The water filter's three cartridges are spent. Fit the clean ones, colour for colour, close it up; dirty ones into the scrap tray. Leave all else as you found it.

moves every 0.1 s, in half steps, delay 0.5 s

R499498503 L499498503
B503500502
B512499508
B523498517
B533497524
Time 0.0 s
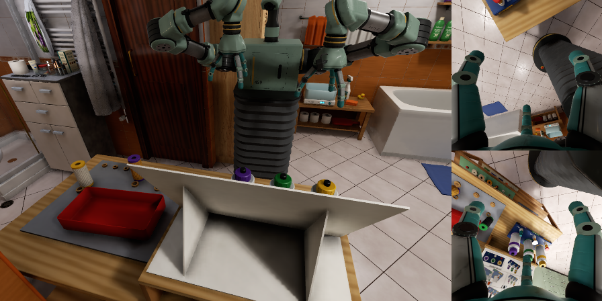C533 R503562464500600500599500483142t500418647i571541647m429541647e440527482 L579569438500600500401500516142t500582647i571459647m429459647e644528455

B540497529
R500500496 L500500496 B545497532
B545497533
B542497531
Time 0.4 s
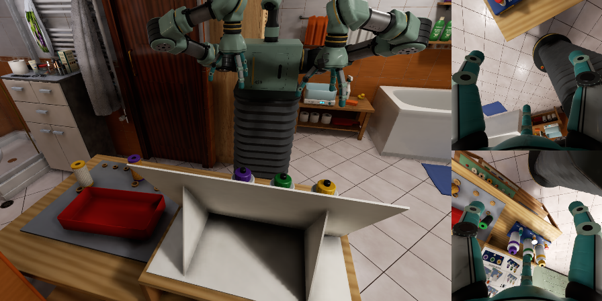C533 R504561461500600500599500485142t500418647i571541647m429541647e440527479 L580568436500600499401500515142t500582647i571459647m429459647e644528453

B536497527
B528498521
B517499513
hold
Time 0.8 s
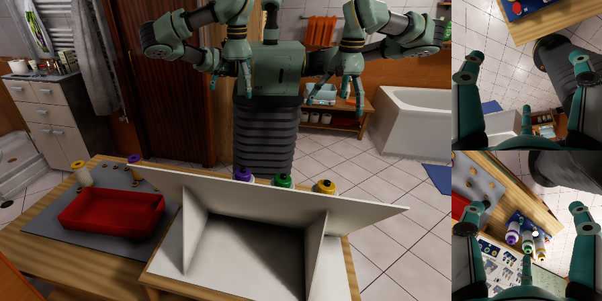C533 R507562438500600501600500493142t500418647i571541647m429541647e443527454 L585569420500600500400500506142t500582647i571459647m429459647e648528445

hold
hold
hold
hold
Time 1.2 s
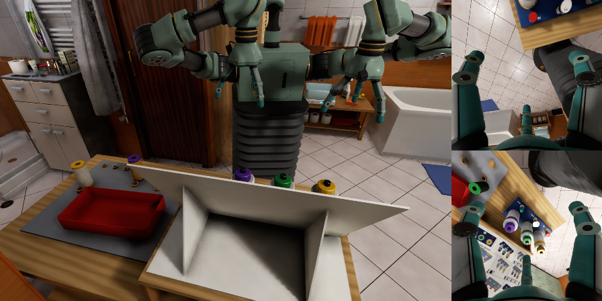C533 R513562422500600500600500501142t500418647i571541647m429541647e447527431 L592569409500600500400500499142t500582647i571459647m429459647e653528439

hold
hold
hold
hold
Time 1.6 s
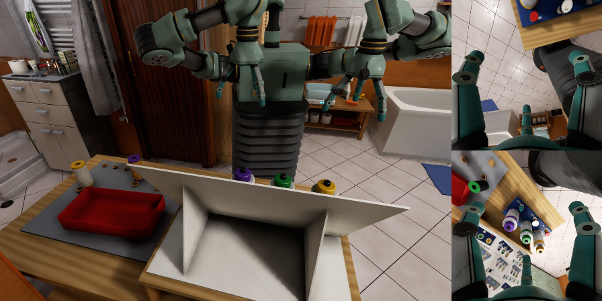C533 R513561423500600500600500501142t500418647i571541647m429541647e447527428 L592568411500600499400500498142t500582647i571459647m429459647e654528438

R500494504 L500494504
R499486503e500488500 L499486503e497488497
R500468500e500472500 L500468500e497472497
R500448500e502454499 L498448501e497454497
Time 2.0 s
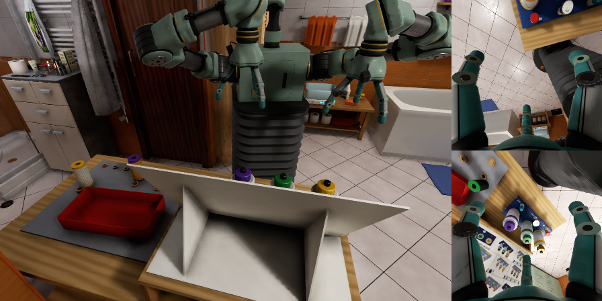C533 R513562421500600501600500501142t500418647i571541647m429541647e447527428 L592569409500600500400500498142t500582647i571459647m429459647e653528438

R499436503e503442501 L499434503e495442498
R500436504e500440500 L500434504e497440499
R500440504e500442500 L500440504e497442497
R499452503e500452496 L499452503e500450496
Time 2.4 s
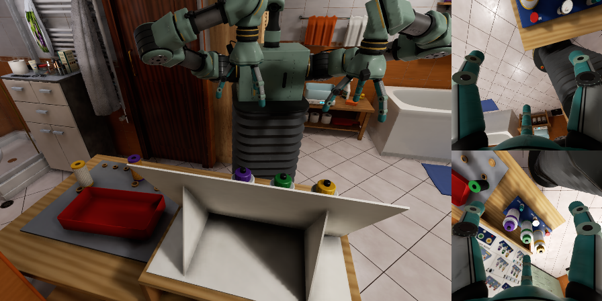C533 R513561422500600500600500501142t500418647i571541647m429541647e448526428 L592568409500600500400500498142t500582647i571459647m429459647e653528438

R499470503 L499470503
hold
hold
hold
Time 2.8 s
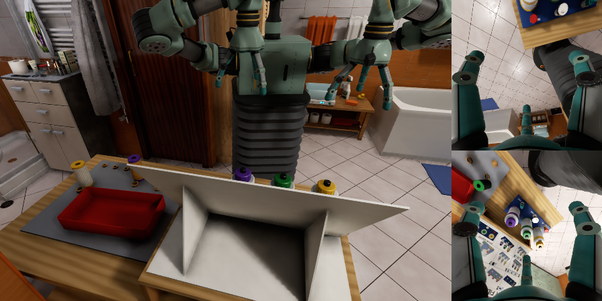C533 R513552421500600500600500501142t500418647i571541647m429541647e448518429 L592558409500600500400500498142t500582647i571459647m429459647e653519438

hold
hold
L499496503
R499498503t500504500i497498500m503498500 L499496503500508500500t500496500i496502500m504502500
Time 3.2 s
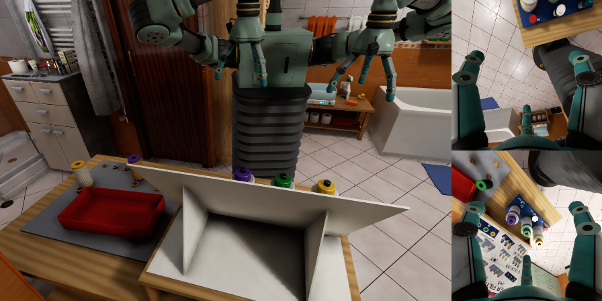C533 R513547421500600500600500501142t500418647i571541647m429541647e447512428 L592554409500600500400500498142t500582647i571459647m429459647e653513438

R496506500500496500500t500512500i490494500m510494500 L499498503500546500500t500488500i489506500m511506500
R489518494500492500500i490494500m510494500 L498498501500586500500t500488500i490506500m510506500
R475538487500488500500t500510500i491495500m509495500 L495506494500594500500t500490500i491506500m509506500
R462560480500486500500t500507499i491495499m509495499 L489514485500580500500t500493500i491506500m509506500
R448584473500486500500t500506500i491495500m509495500 L474534468500560500500t500495500i490506500m510506500
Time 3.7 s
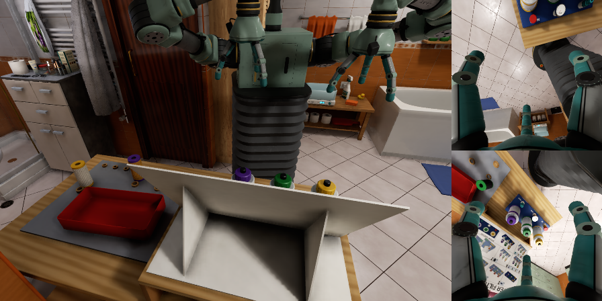C533 R513547422500600500600500501142t500418647i571541647m429541647e447512428 L592554409500600500400500498142t500582647i571459647m429459647e653513438

R439600466500486500500t500505500i491495500m509495500 L462554449500550500500t500495500i490505500m510505500
R434610461500486500500t500506500i490494500m510494500 L451574430500546500500t500494500i490505500m510505500
R432614460500486500500t500507500i490494500m510494500 L443586418500546500500t500493500i490505500m510505500
R433614462498486501500t500508500i490494500m510494500 L438592412498546501500t500492500i490506500m510506500
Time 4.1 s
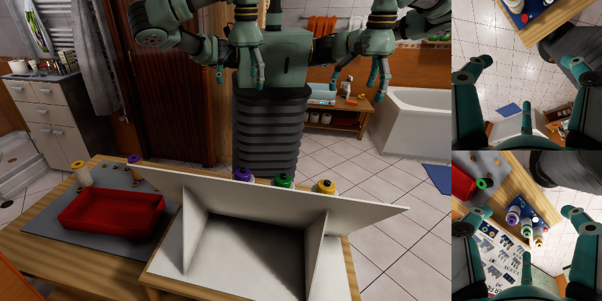C533 R511551420500600500600500506121t500431647i559534647m441534647e446514428 L592554409500600500407500537121t500568647i559466647m441466647e653512439

R433612464498486501500t500508500i490494500m510494500 L437596410498546501500t500492500i490506500m510506500
R439604466498486501500t500508500i490494500m510494500 L439596409498544501500t500491500i491505500m509506500
R445592470498486501500t500508500i496498500m504498500 L440596411498544501500t500491500i496503500m504503500
R459570477498486501500t500508500i496498500m504498500 L444590415498544501500t500492500i496502500m504502500
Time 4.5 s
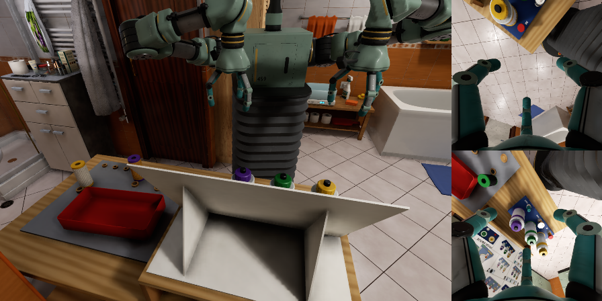C533 R502567414500600501599500513099t500439647i548528647m452528647e437524430 L586563400500600501421500562098t500561647i547473647m453473647e648514434

R471548484498488501500t500511500 L449580424498546501500t500493500i499501500m501500500
R486526493500490500500t500509499i486492497m514492497 L461562443498546501500t500491498i486508496m514508496
Rt500502500i499499500m501499500 L474542461498542501500t500497500i499501500m501501500
Rt500507499i492495498m508495498 L488522479498530501500t500492499i492505498m508505498
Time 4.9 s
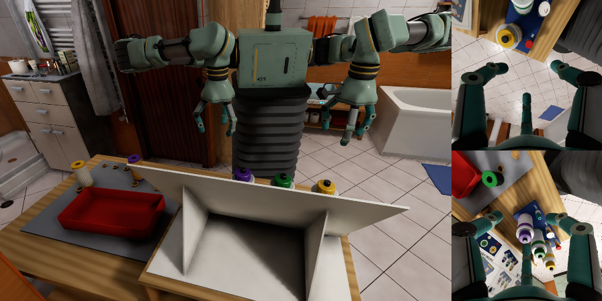C533 R491584408500600501598500521074t500449647i537521647m463521647e429535434 L576578385500600501439499579074t500551647i536479647m464479647e637522424

R502498504t500501500i506503501m495503501 L496510491t500499500i506497501m494497501
L499502498498508501500t500499500
Ri505503501
L501498502
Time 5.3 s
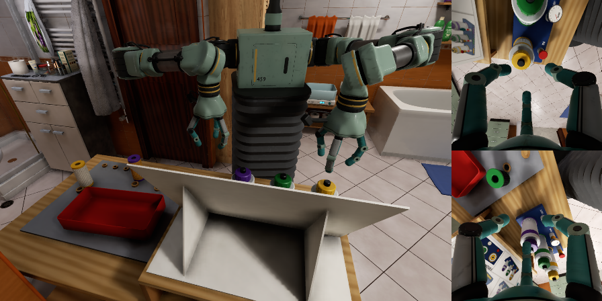C533 R486593404500600500596500527056t500460646i530517646m470517646e425540437 L568591373500600501461499592057t500541646i530483646m470483646e625529417

hold
hold
hold
hold
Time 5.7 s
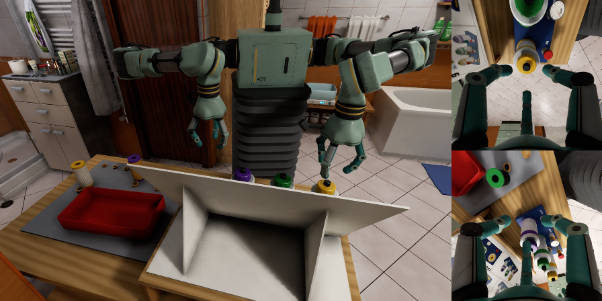C533 R486593405500600500596500528059t500462646i532518646m468518646e425540437 L567593371500600500470500595059t500539646i532482646m468482646e622531416

hold
R504496505 L504496505
R506494504 L505494506
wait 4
L502506504
L501520502
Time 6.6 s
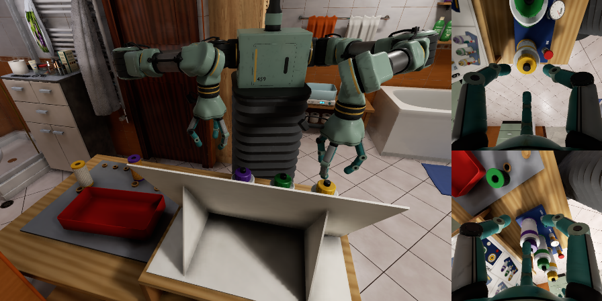C533 R486593405500600500596500528061t500461646i533519647m467519647e425540437 L567593371500600500471500596062t500539646i534481646m466481646e622531416

L499542503
L499562503
L497572503
L500572504t500496500i497501500m503501500e497558493
L500560504t500489500i490505500m510505500
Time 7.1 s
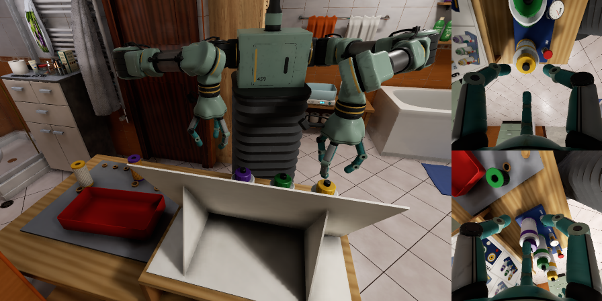C533 R487592405500600500596500528061t500461646i533519647m467519647e425540437 L567593371500600500471500596062t500539646i534481646m466481646e622530416

L502544504t500489500
L502526504t500498500i499500500m501500500
Lt500493497i490506496m511506496
Lt500482491i476514487m526515486
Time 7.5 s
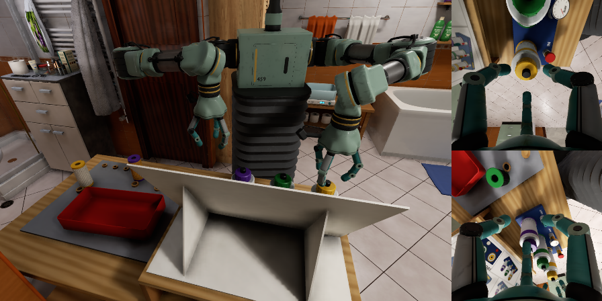C533 R487592405500600500596500528061t500461646i533519647m467519647e425540437 L567602371500600500470500596062t500539646i534481646m466481646e622536415

Lt500469483i462522474m540523473
Lt500470483i462522471m541523470
L500496504500492500500
L500496504500454500500m540521471
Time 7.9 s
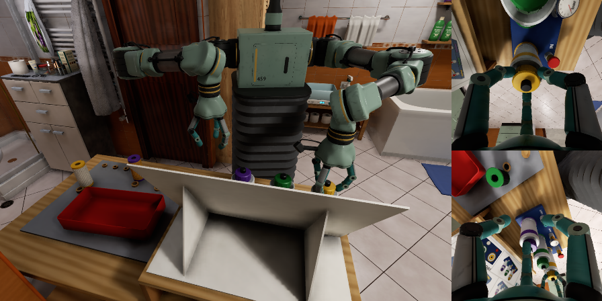C533 R487592405500600500596500528061t500461646i533519647m467519647e425540437 L567610371500600500470500596045t500529646i526485646m472484647e622542415

L499496503500408500500
L499496503498372501500i461520472m538522472
L496496502498354501500i458517472m535525473
R499498503 L496496502500346500500
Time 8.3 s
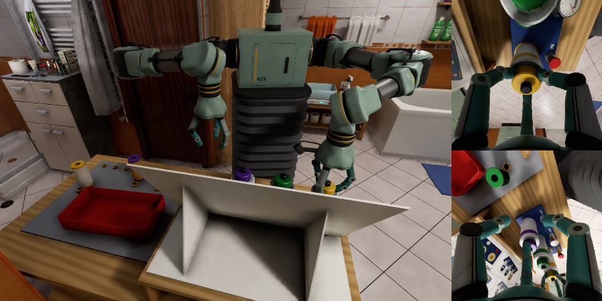C533 R487592405500600500596500528061t500461646i533519647m467519647e425540437 L567611371500600500470500596039t500526644i523486644m474487645e622543415

Re505502496 L496496502500344500500i457516470m533526473e493532499
L499496503500344500500
L499496503500344500500
L500496504500344500500
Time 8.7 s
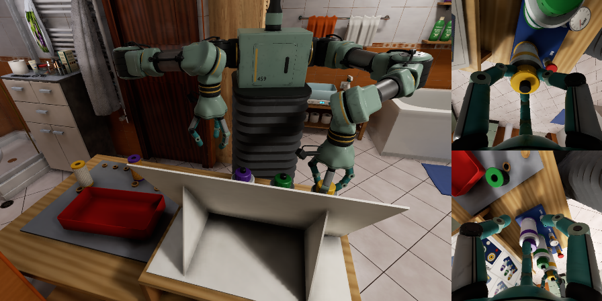C533 R487592405500600500596500528061t500461646i533519647m467519647e425540437 L568611371500600500438500579039t500526644i527490644m479483644e623544415

L500496504500344500500
L501496506500346500500t500472484i459519471m537523472e490532498
L501496506500346500500
L499496507502346499500
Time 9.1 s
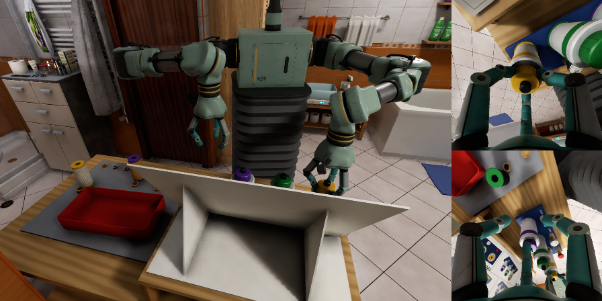C533 R487592405500600501596500528061t500461646i533519647m467519647e425540437 L567611371500600500400500508038t500525644i525487644m476486645e623548415

L499496507502344499500e485540500
L499496507500344500500
L499496507500344500500e487528499
L497496508500344500500i458517471m536523473e491512500
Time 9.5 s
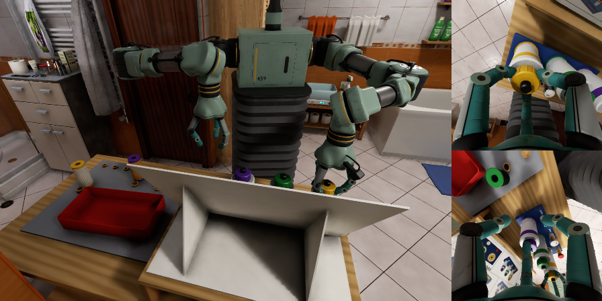C533 R487593405500600501596500528061t500461646i533519647m467519647e425540437 L567611371500600500428500431038t500526644i525487644m476486645e623552415

L497496508500344500500
L497496508500346500500e493504499
L497496508500346500500e493504499
L496496506501346502500e492500497
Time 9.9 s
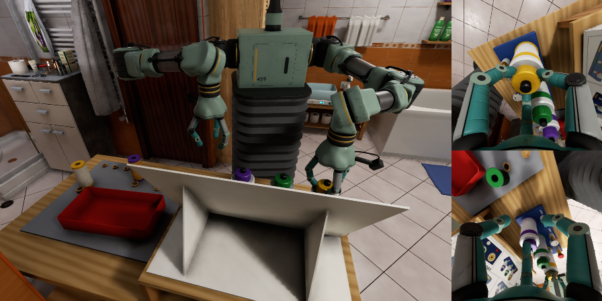C533 R487592405500600500596500528061t500461646i533519647m467519647e425540437 L567611370500600500503500400038t500526644i525488644m476486645e622558415

L496496506501344502500t500477489i469515481m531516482e492500497
L496496506501344502500t500492497i488505496m512506496e492500497
L496496506500352500500t500501500i501500500m500499500
L496496506500392500500t500502500i502499500m499499500
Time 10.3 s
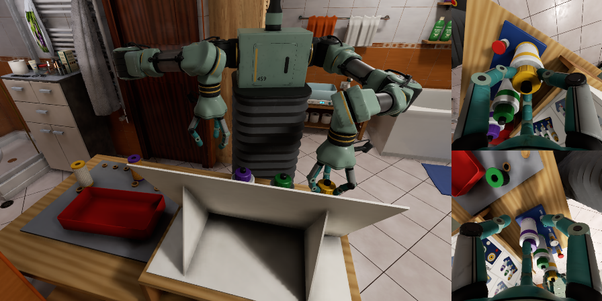C533 R487592405500600500596500528061t500461646i533519647m467519647e425540437 L568610371500600500576500435038t500527644i524488644m475488645e622560415

Lt500502500i503498500m499498500
Lt500502500i503498500m499498500
L499498503500498500500
L499498503500542500500m499500499
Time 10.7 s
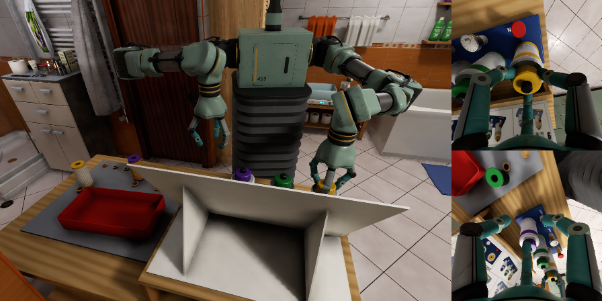C533 R487592405500600500596500528061t500461646i533519647m467519647e425540437 L568610371500600500599500514039t500527644i524487644m474488645e622560415

L501498502500590500500t500500499
L501496502500626500500
L503496501501644502500
L503496503501650502500
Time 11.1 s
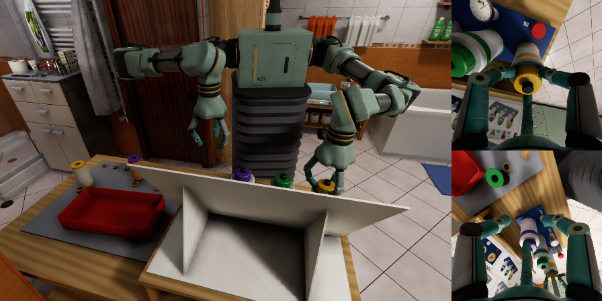C533 R487592405500600500596500528061t500461646i533519647m467519647e425540437 L567610371500600500583500556046t500532645i527486645m471486646e622561415

L503496503501652502500
L501496502500652500500t500498500
L501498502500652500500
L501498502500652500500
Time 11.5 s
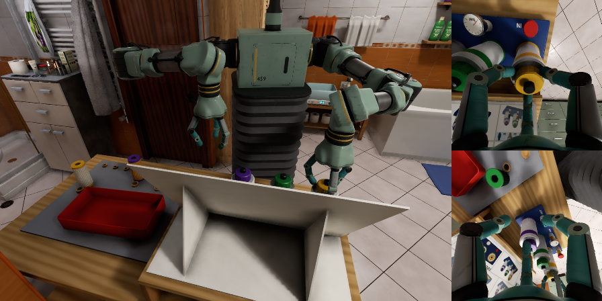C533 R487592405500600500596500528061t500461646i533519647m467519647e425540437 L567610371500600500597500523049t500532644i528485645m470486645e622558415

L502498504500654500500t500498500
L502496504500654500500
L503496503500654500500t500500501i501499500m499499501
L503496503501654502500
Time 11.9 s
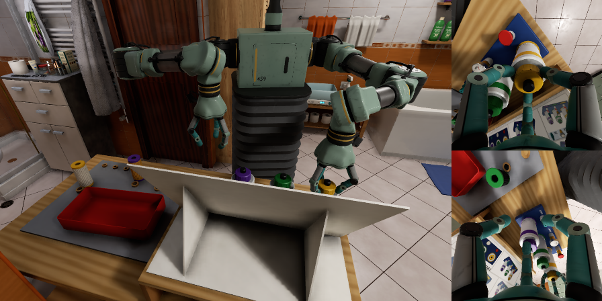C533 R487592405500600500596500528061t500461646i533519647m467519647e425540437 L567610371500600500583500444049t500533644i528485645m470486645e623552415

L502498504501652502500
L502498504501652502500t500502501i502499501m499498501
L502498504500654500500t500503501i502498501e490486498
L501496502500654500500
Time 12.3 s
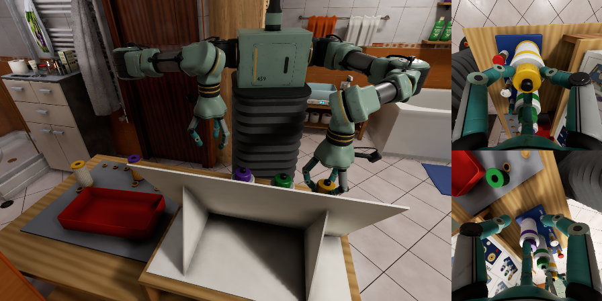C533 R487592405500600500596500528061t500461646i533519647m467519647e425540437 L567610371500600500514500401049t500532644i528485645m470486645e622547414

L501498502500654500500t500502500m499499500
L503496501501654502500t500502500m499499500
L503496503501654502500i501499500
L503498503501652502500i501499501
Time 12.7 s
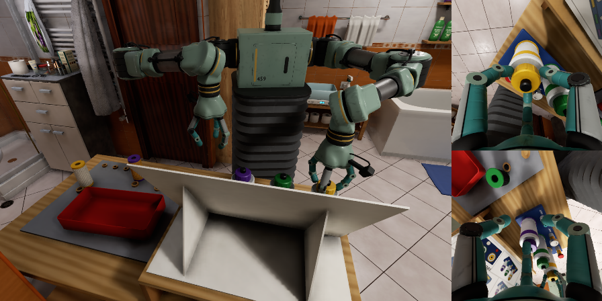C533 R487592405500600500596500528061t500461646i533519647m467519647e425540437 L567610371500600500436501423051t500532645i530483645m469484646e622543414

L502498504501652502500t500497501i497501501m503501501
L502498504500654500500t500493501i495503501m506502501
L502496504500646500500t500491498i488507497m512506497
L503498503500608500500t500498500i497502500m503501500
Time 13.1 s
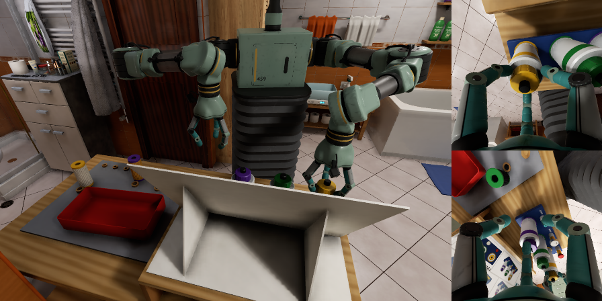C533 R487592405500600500596500528061t500461646i533519647m467519647e425540437 L567610371501600500400501496055t500536646i531483646m468483646e621540414

L503496501t500494498i493504497m508504497
L501496502t500482493i477514488m525513488
Lt500469484i463522474m540521473
Lt500467481i459524468m543523467
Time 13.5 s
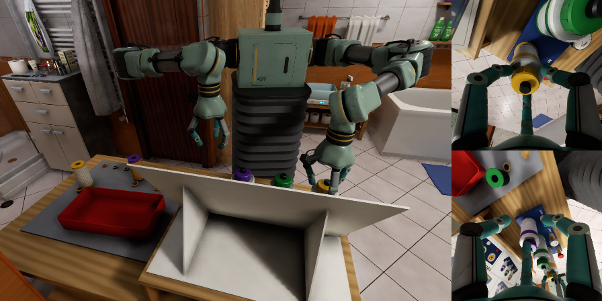C533 R487592405500600500596500528061t500461646i533519647m467519647e425540437 L567610371500600500430500571052t500534647i529483647m470483647e621537415

Lm543521468
L499494503498494501500t500469482i461523470m542520469
L499494503498454501500t500470483i462523471m541519470
L499494503498408501500t500471484i462523472m541519471
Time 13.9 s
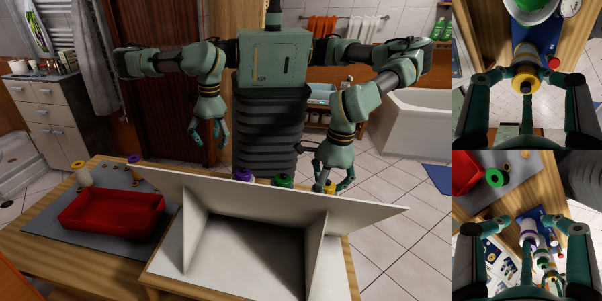C533 R487592405500600500596500528061t500461646i533519647m467519647e425540437 L567610371500600500469500595040t500527645i524486646m473487646e620535415

L499494503500372500500
L499494503500354500500e502524499
L501494502500348500500
L502494504498346501500i462522472m540519472
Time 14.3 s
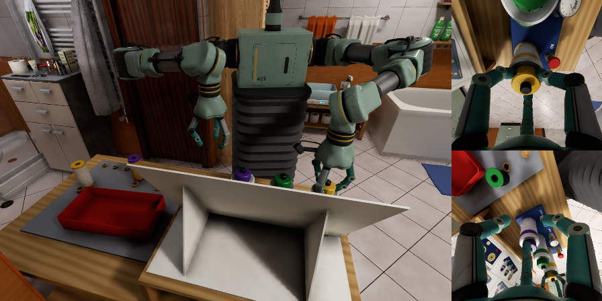C533 R487592405500600500596500528061t500461646i533519647m467519647e425540437 L567610371500600500468500595038t500525644i523486645m474488646e620535415

L502494504500346500500
L502494504500346500500
L500494504500346500500t500472485i462521473m539519473
L501494506500346500500m538520473
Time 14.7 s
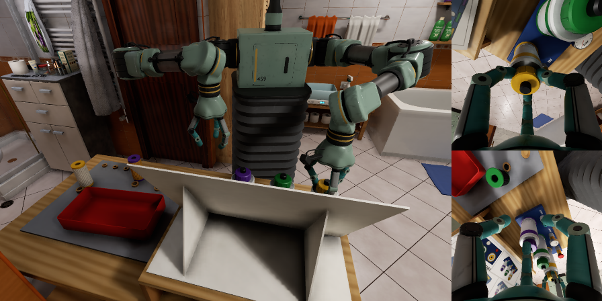C533 R487592405500600500596500528061t500461646i533519647m467519647e425540437 L567610371500600500417500556038t500525644i524486645m475488646e621537415

L501494506500346500500
L501494506500346500500i461520473m537520474
L501494506500346500500t500472485
L501494506500346500500i461518474m536519475e497530497
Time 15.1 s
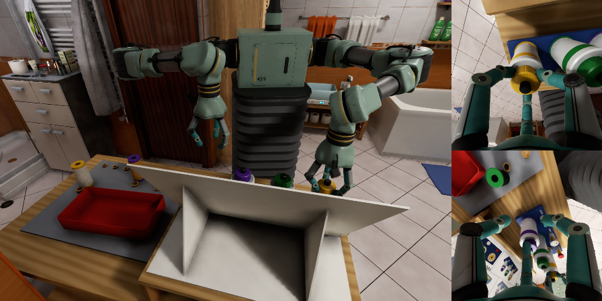C533 R487593405500600501596500528061t500461646i533519647m467519647e425540437 L567610371500600500403500476038t500525645i525487645m476487646e622540415

L501494508500346500500
L500494509500346500500
L500494509500346500500
L498494510500346500500t500473486m536519476
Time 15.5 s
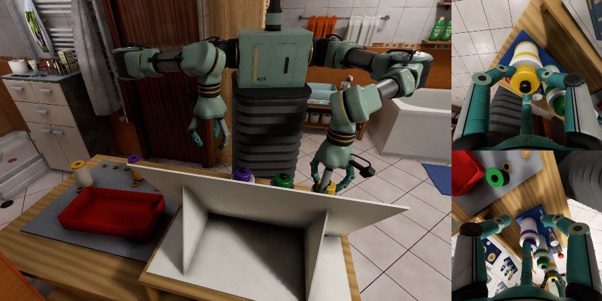C533 R487593405500600501596500528061t500461646i533519647m467519647e425540437 L567610371500600500453500412038t500525645i526487645m476487645e622543415

L498494510500346500500
L497494508500346500500
L495494509501348502500e488538499
L495494509501348502500t500479490i470514483m529514484e489540500
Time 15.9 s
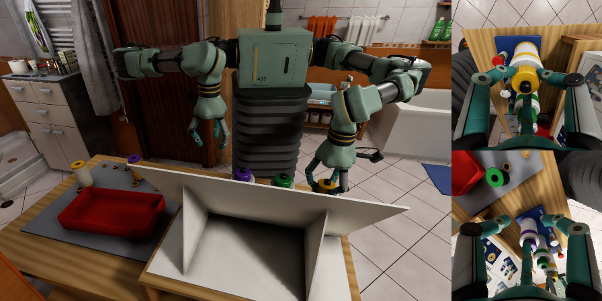C533 R487592405500600501596500528061t500461646i533519647m467519647e425540437 L567610370500600500534500406038t500526645i525487645m476487645e623547415

L494494507501348502500t500492497i489505496m511505496e487542501
L494494507500354500500t500501500i501500500m500499500
L494496507500392500500t500502500i502499500m499499500
L496496506t500502500i503498500m498498500
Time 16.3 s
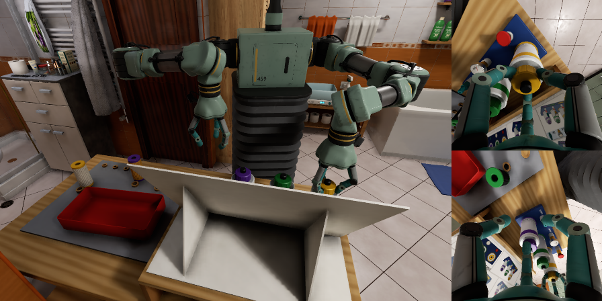C533 R487592405500600500596500528061t500461646i533519647m467519647e425540437 L568610370500600500593500463038t500526645i525487645m476488646e623552415

Lt500502500i503497500m498498500
L498498505500498500500t500505500i505496501m495495500
L499498503500544500500t500506501m495494500
L501498502500590500500t500506501i503497501m497495500
